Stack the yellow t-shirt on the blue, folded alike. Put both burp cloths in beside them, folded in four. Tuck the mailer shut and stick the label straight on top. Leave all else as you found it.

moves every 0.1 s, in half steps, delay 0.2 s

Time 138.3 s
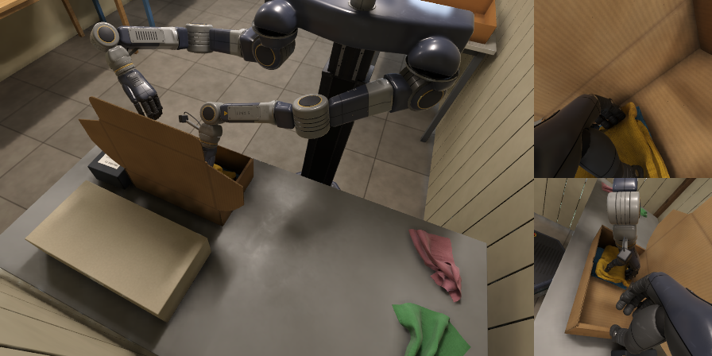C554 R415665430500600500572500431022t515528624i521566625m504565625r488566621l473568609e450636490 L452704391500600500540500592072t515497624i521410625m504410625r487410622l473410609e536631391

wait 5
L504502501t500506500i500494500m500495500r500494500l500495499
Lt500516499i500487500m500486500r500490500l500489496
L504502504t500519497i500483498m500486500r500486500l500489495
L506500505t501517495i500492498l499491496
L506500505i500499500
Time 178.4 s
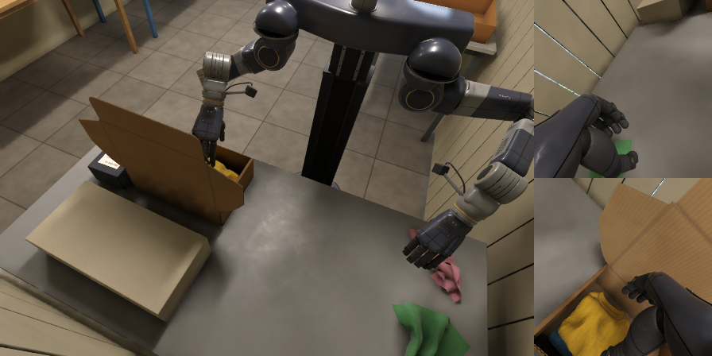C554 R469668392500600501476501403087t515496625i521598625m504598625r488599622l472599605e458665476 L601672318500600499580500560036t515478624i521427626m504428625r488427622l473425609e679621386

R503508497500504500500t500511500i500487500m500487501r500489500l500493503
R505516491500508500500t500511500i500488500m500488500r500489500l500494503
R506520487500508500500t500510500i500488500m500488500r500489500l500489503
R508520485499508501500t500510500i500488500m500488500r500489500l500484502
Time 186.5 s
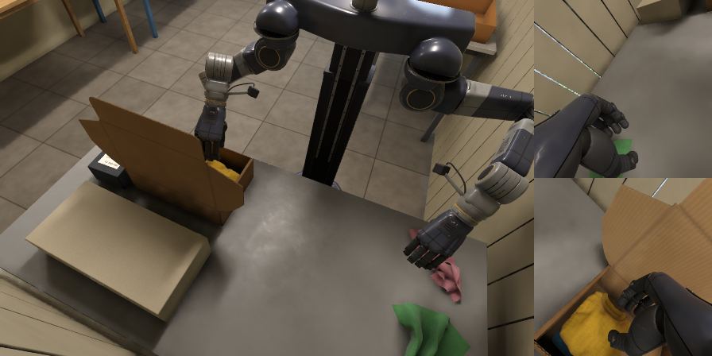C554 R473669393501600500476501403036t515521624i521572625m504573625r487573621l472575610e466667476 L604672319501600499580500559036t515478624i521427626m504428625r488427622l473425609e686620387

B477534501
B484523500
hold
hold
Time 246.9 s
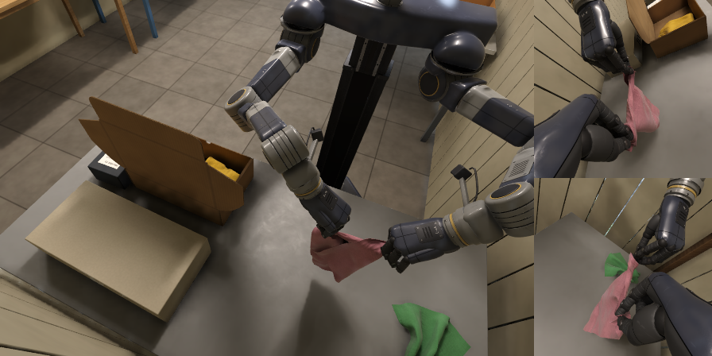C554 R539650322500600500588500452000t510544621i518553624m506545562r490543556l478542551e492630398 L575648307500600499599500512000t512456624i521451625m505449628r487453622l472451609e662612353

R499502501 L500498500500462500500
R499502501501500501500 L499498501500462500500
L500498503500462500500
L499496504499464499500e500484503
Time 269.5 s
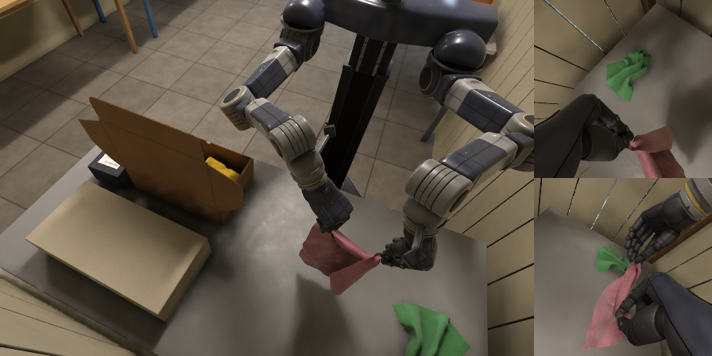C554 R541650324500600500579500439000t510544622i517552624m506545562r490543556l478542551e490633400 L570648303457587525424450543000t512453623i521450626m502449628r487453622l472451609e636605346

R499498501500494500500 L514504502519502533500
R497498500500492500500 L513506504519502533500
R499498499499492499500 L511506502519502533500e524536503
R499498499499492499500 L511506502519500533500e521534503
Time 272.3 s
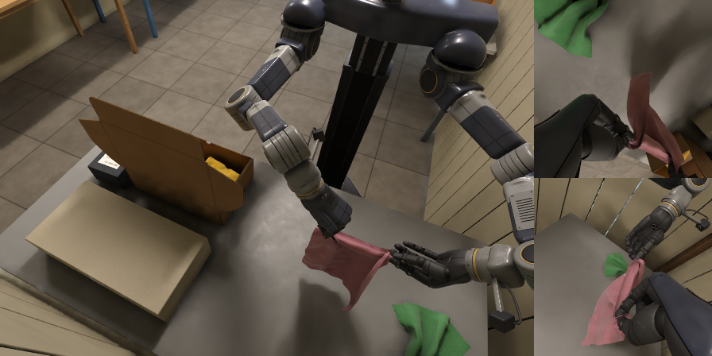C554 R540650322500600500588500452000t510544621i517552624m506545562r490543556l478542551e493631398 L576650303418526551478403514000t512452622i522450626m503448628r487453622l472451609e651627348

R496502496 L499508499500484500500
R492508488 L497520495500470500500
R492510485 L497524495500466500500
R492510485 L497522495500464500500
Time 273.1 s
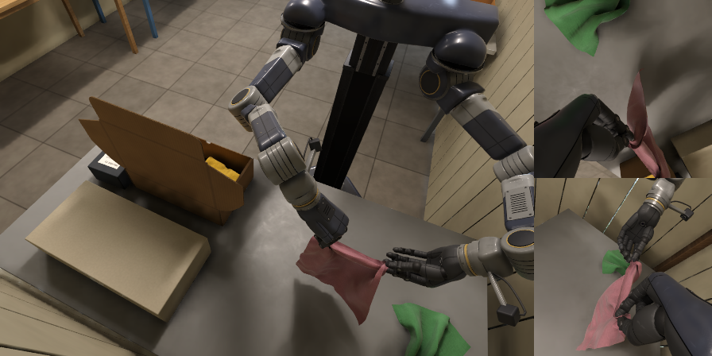C554 R538653317500600500588500452000t510544621i517552624m506545562r490543556l478542551e496630396 L574657300405526520475403505000t512452622i522450626m503448628r487453622l472451609e662635354

R495544517 L494546522500466494500
R497542519 L494546524500468494500
R499538528e481530521 L498538533500480494500
R499534537 L499530540
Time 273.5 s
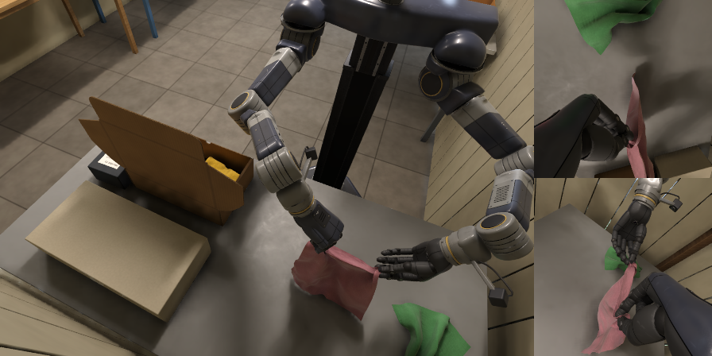C554 R537662318500600500588500452000t510544621i517552624m506545562r490543556l478542551e494637399 L573667302404529495471404498000t512451622i522450626m503448628r487453622l472451609e668641360

R500532543 L501526541500500497500
R500532543 L501526541500500497500e514510515
R500532543 L500526543
R501532544 L501526541501500499500
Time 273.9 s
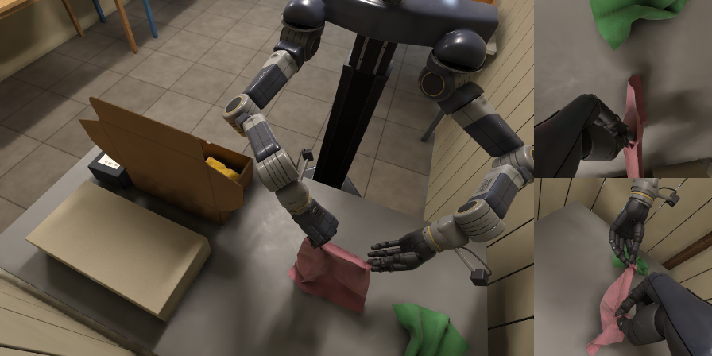C554 R537670326500600500588500452000t510544621i517552624m506545562r490543556l478542551e489645405 L573674309406532489469405497000t512451622i522450626m503448628r487453622l472451609e671645365

R501532541 L501526541501500496500
R501530538 L501524538
R500518524 L499514526
R499504510
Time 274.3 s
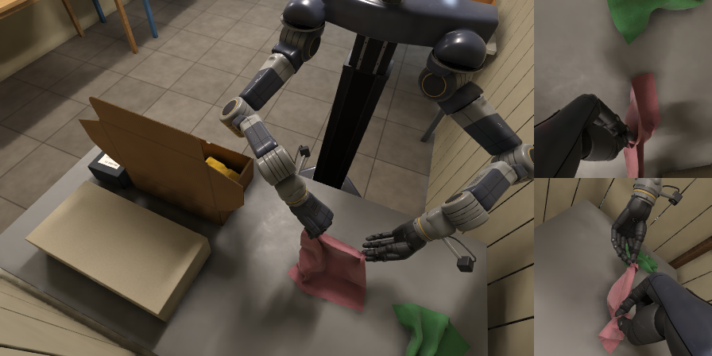C554 R537678336500600500588500452000t510544621i517552624m506545562r490543556l478542551e486653412 L574681319407534489466406496000t512451622i522450626m503448628r487453622l472451609e674648369

hold
hold
hold
hold
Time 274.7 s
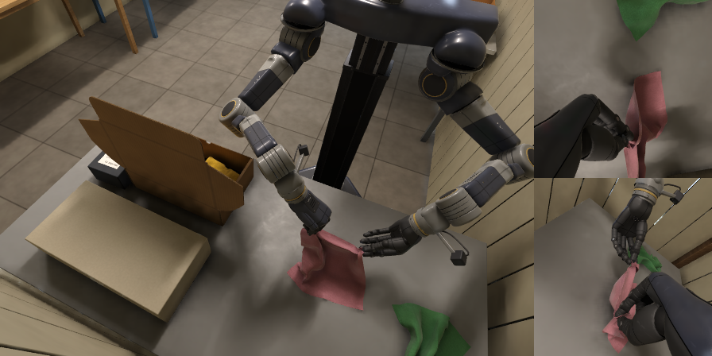C554 R537679337500600500588500452000t510544621i517552624m506545562r490543556l478542551e485654413 L574682320407534489466406496000t512451622i522450626m503448628r487453622l472451609e674649369

hold
hold
hold
R504510517 L505506515500502497500
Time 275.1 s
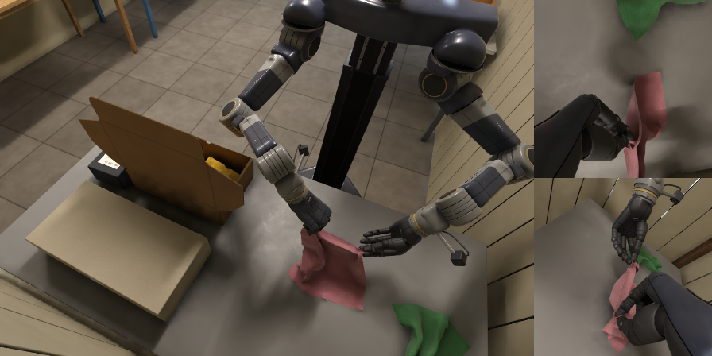C554 R537678337500600500588500452000t510544621i517552624m506545562r490543556l478542551e486654413 L574682320407534490466406496000t512451622i522450626m503448628r487453622l472451609e674649369

R507520531e493518520 L509512529500506494500
R510524536e491520525 L510514536500506494500
R509524535 L510514533500506494500
R509524535 L510516533501506493500e510494507
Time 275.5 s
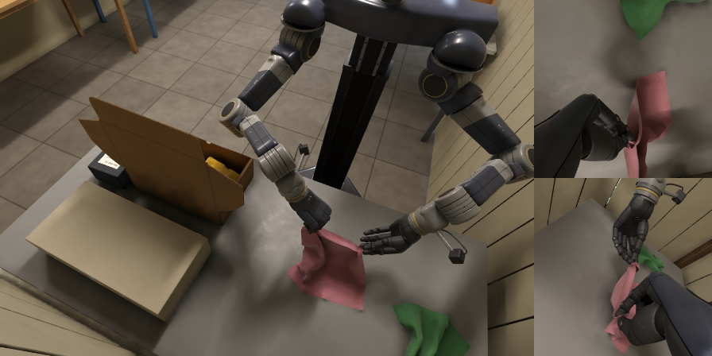C554 R539682341500600500588500452000t510544621i517552624m506545562r490543556l478542551e484657417 L575684325407537492463407497000t512451622i522450626m503448628r487453622l472451609e676649371

R509524535 L510516533501506493500
R509524535 L509514532500506494500
R509524535 L508514534500506494500
R509522535 L510516533501506493500
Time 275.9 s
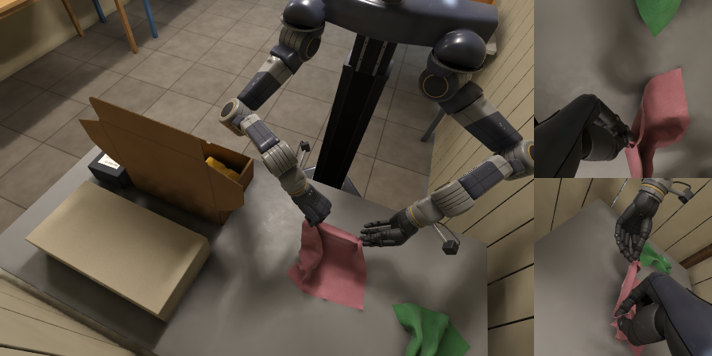C554 R541687348500600500588500452000t510544621i517552624m506545562r490543556l478542551e484663423 L577688331409541496459409499000t512451622i522450626m503448628r487453622l472451609e678649374

R509522535 L510516533501506493500
R510524533 L510514533501508493500
R510524533 L510514533500508494500
R510522533 L510516533500508494500e509496508
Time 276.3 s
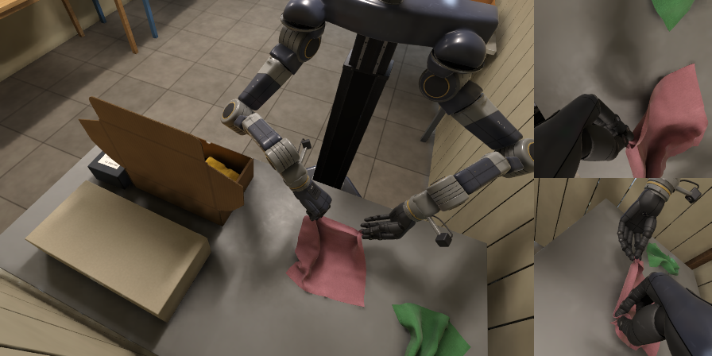C554 R543693356500600500588500452000t510544621i517552624m506545562r490543556l478542551e485668429 L580692339411546502454411501000t512451622i522450626m503448628r487453622l472451609e680650376

R513522533 L512518532498510493500e509494505
R513522533 L513518533500512492500e507498507
R513522533 L513518533501510493500e508500509
R513522533 L513518533500510494500e509498511
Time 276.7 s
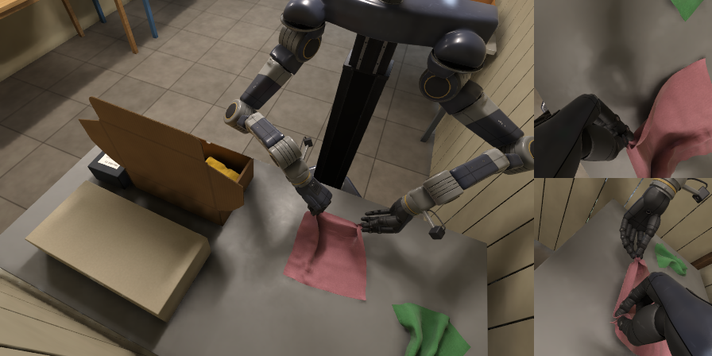C554 R546698362500600500588500452000t510544621i517552624m506545562r490543556l478542551e486674436 L582696345413549507451413504000t512451622i522450626m503448628r487453622l472451609e682649378

R513522533 L513520533498512493500e507496507
R513522533 L513518533498512493500e507496507
R513524533 L514518532498510493500e506498508
R513524533 L513518533500510494500e506498508
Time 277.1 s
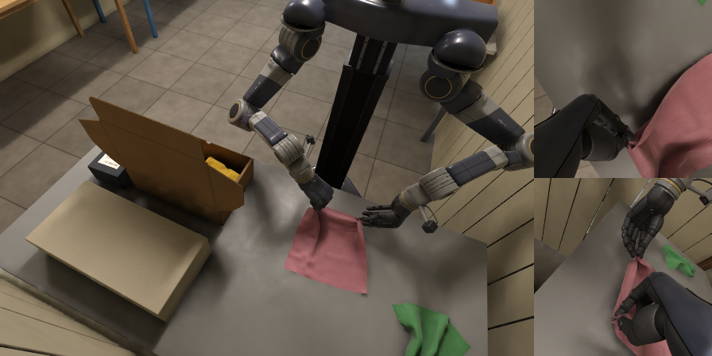C554 R549704370500600500588500452000t510544621i517552624m506545562r490543556l478542551e489678443 L586701354417554514447416510000t512451622i522450626m503448628r487453622l472451609e684649381

R512520532e510514528 L512518532500510494500t507473484
R508510521e504506517 L510510519500508494500
hold
hold
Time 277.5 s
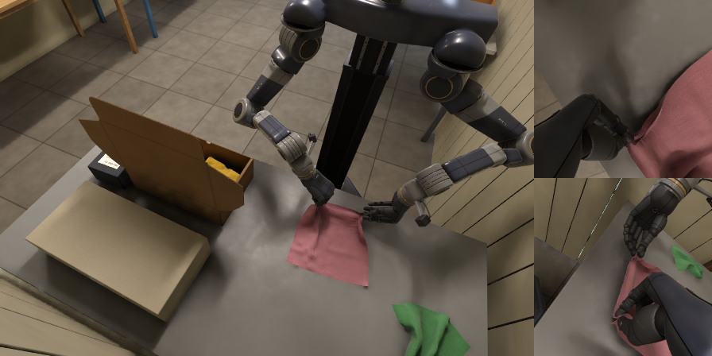C554 R552708376500600500588500452000t510544621i517552624m506545562r490543556l478542551e492682449 L588704359420557519445418513000t512449621i521453624m503448628r487453622l472451609e685648383

L499500501
hold
hold
hold
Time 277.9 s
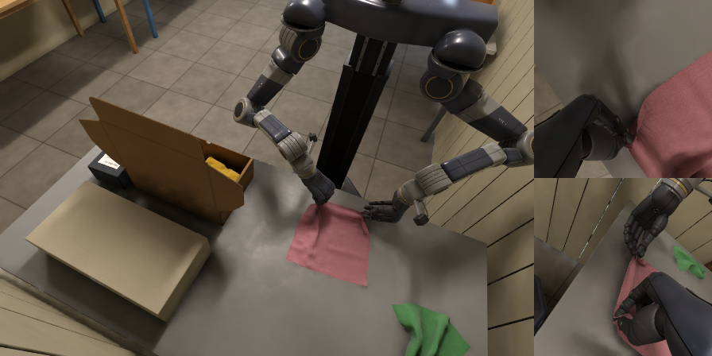C554 R552708376500600500588500452000t510544621i517552624m506545562r490543556l478542551e492681449 L588705360421558520444418514000t512448621i521454624m503448628r487453622l472451609e685648382

hold
R499500501
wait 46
R500500503 L500500503497502489500
R502502504499498501500 L500504503492502476500
R500504503 L499504504491504471500
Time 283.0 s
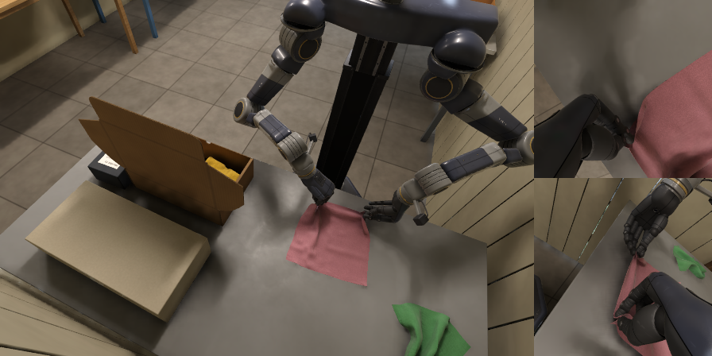C554 R552708376500600500588500452000t510544621i517552624m506545562r490543556l478542551e492681449 L589705360421559520443419514000t512448621i521455624m503447628r487453622l472451609e684648380

R501504501500498500500 L499504504491504471500
R500504503500498500500 L500504503491504471500
R502502504500496500500 L500506503491504471500
R502502504 L497506503491504471500e445484445
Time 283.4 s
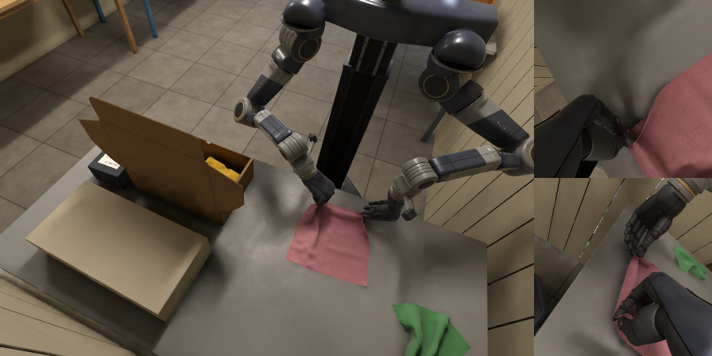C554 R552709376500600500589500454000t510544621i517552624m506545562r490543556l478542551e492682449 L589706360436575518428434521000t512448621i521455624m503447629r487453622l472451609e676644368

R500504503500498500500 L497506503491504471500
R500504503500498500500 L499504504490504472500
R500504503500498500500 L499504504491504474500
L500504503496502483500
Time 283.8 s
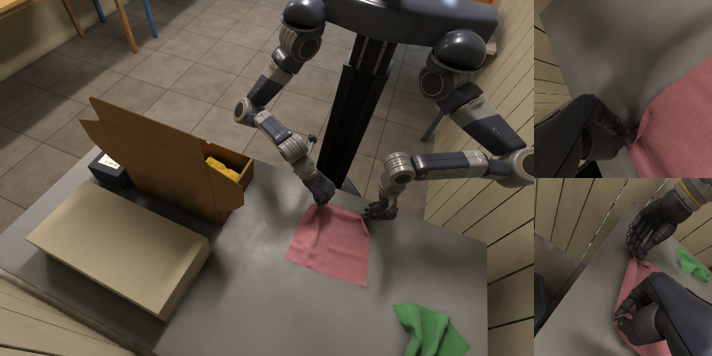C554 R552710376500600500590500456000t510544621i517552624m506545562r490543556l478542551e492682449 L589708360455588514416453527000t512448621i521455624m503447629r487453622l472451609e663642357

R500500503
hold
hold
L500498503
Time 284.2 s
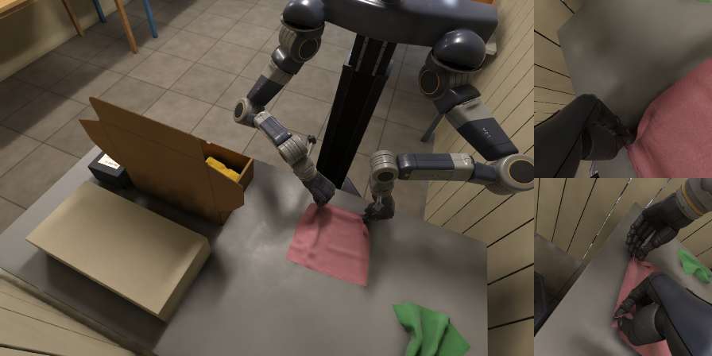C554 R553710376500600500590500456000t510544621i517552624m506545562r490543556l478542551e492682449 L589709360464593512412462529000t512448621i521455624m503447629r487453622l472451609e658642355

hold
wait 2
Rt509526486i505472483m500500501 L506500500497500497500t507476486i498514493m502516491
R500498503500498500500t508514494i503484492m500499503r500498502l501499502 L513500498495502493500t505490494i500501499m502506495r499493500l499494501
R499500504t506493501i499505499m500499507r500498504l501499503 L514500496497502492500t503512501i501488501m499494496r499482502l499484501
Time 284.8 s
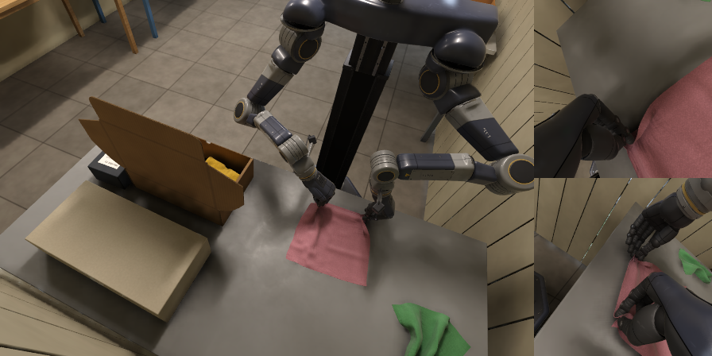C554 R553710377500600500590500456000t510544621i517552624m506545563r490543556l478542551e492682449 L590709360466593511412464530000t513448621i521455624m507444630r487453622l472451609e658642355

R493500505t506481503i498516501r500498509l501498507 L514500496497502492500t503522504i500479502m497489498r500482500l500482500
R490500505t507478503i498518501m500500504 L514500496497504492500t504527504m499488498l501489499
R495498506i499513502m500500502l500499504 L513498498498504493500t504521504i500484502m500493499r501494499l501494499
R495500506t500495501i500504501m500500502r500500502 L513498498497504495500i500495500l501497500
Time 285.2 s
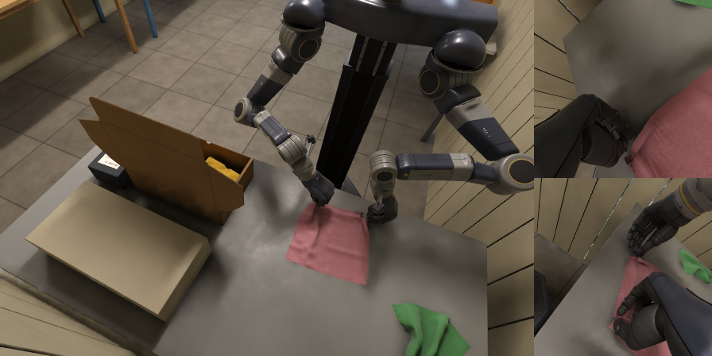C554 R551710377500600500590500457016t515526624i515568625m507544570r490541565l479539558e492682450 L593710359472595510410470533021t515470624i521436626m504432627r487434622l472433609e657641354

R495500506t499500500m500500502l500500501 L514500496497504495500t500501500e498488496
R495500506i500499500m500500502 L511500497498502493500l500499500e497490495
R492500506t500501500m500500502 L511500497498502493500e498492496
R492500506m500500502 L513500498498504496500
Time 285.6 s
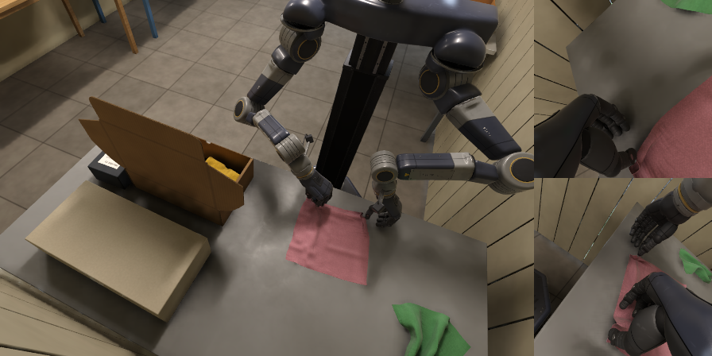C554 R550710378500600500590500457018t515524624i515570626m507544572r490541566l479539559e492682451 L596710358476597509410474535026t515474624i521433625m504433625r488432622l473430610e657639353

R492498506i500499500 L514498496
R492498506m500500501 L514498496499500499500
R492500506 L513500498498500496500
R492500506 L513500498498502496500
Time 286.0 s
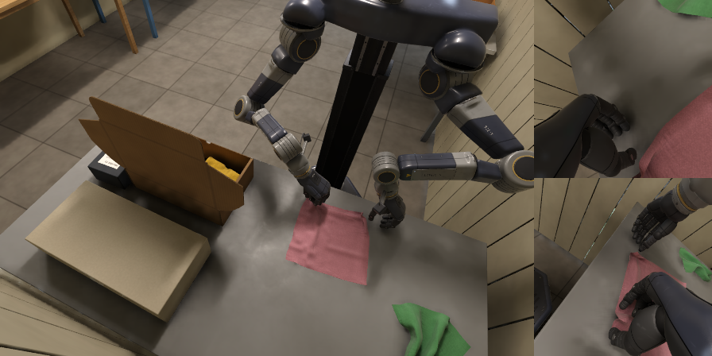C554 R548710379500600500590500457017t515524624i515570626m507544574r490541566l479539559e492682453 L600710357479597508410477537026t515474624i521433625m504433625r488432622l472430609e659637354

R492498506 L514500496
R492498506 L515500498497502497500
R492500506 L514498496498502496500
R492500506 L514498496
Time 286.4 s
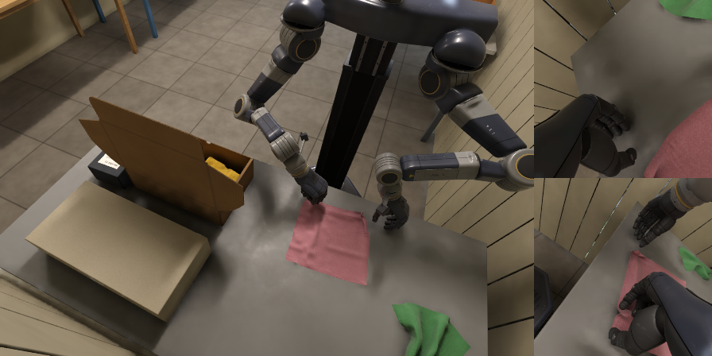C554 R546710380500600500590500457017t515524624i515569626m507544574r490541566l479539559e492682455 L602710356481598507410479538026t515474624i521433625m504433625r488432622l472430609e660636354

R490498505 L514500496499502499500
R492498506 L513500498497502497500
R492500506 L513498498498502496500
hold
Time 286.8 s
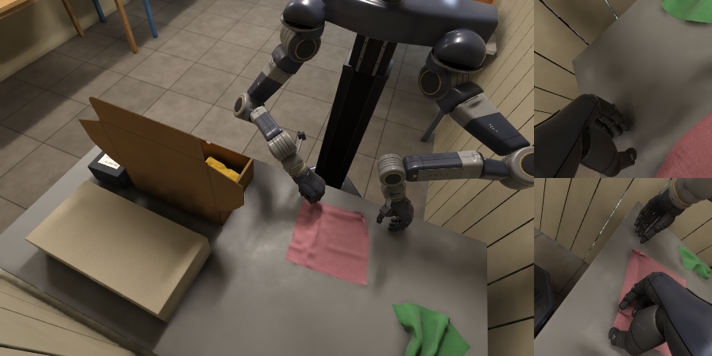C554 R544710381500600500590500457017t515524624i515569626m507544574r490541566l479539559e491682456 L606710355483598507410482540026t515474624i521433625m504433625r488432622l472430609e662635355

R497500503
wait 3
L501500501
R500490500499504501500 L499492499499506499500t500506500i500494500m500494500r500494500l500494500e493488493
R498474496497512500500 L494476495495516493500e482474484
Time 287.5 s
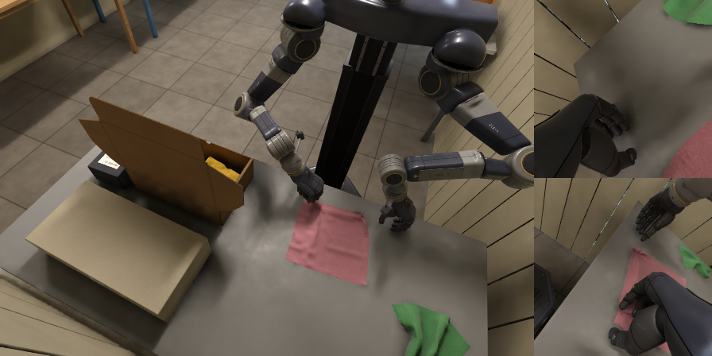C554 R544711381500600500590500457017t515524624i515569626m507544574r490541566l479539559e491682457 L606710354484598507410483540026t515474624i521433625m504433625r488432622l472430609e663635355

R497462495499518499500 L491464492495524490500
R496460496500518500500 L490462491495526490500
R495468490500522500500 L488470489494528492500
R495484485501528499500 L482484490494532497500
